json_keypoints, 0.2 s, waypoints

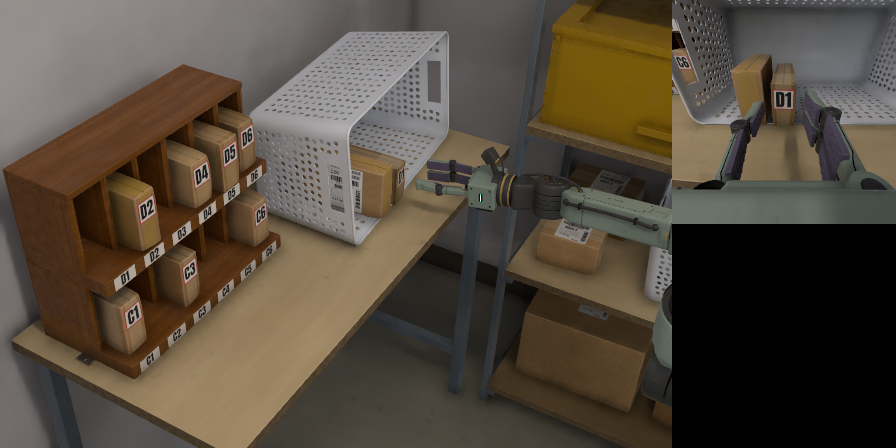R 815 -440 81, 99 8 -12, 8 -100 0, 51. Base. Camera 210 920 1037, 42 -69 -59, -85 -52 1
{"arm": {"points": [696.1, -449.3, 94.9, 812.1, -404.8, 80.7, 817.6, -475.1, 80.6]}, "base": [0.0, 0.0, 0.000]}

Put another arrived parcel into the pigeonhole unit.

{"arm": {"points": [723.1, -448.3, 79.6, 839.2, -403.9, 65.4, 844.6, -474.3, 65.4]}, "base": [-0.4, -0.5, 0.000]}
